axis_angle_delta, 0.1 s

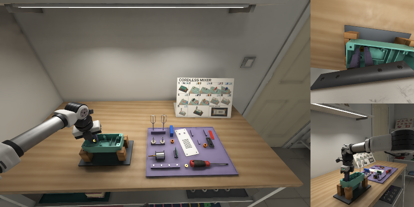R 706 203 106, 10 1 -99, 13 -99 0, 13. Base. Camera 254 -21 637, 78 -19 -60, -24 -97 0

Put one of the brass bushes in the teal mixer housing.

position: 0.1 0.0 -0.2; rotation: -0.03 1.00 0.00 3.8; gripper: 0.0
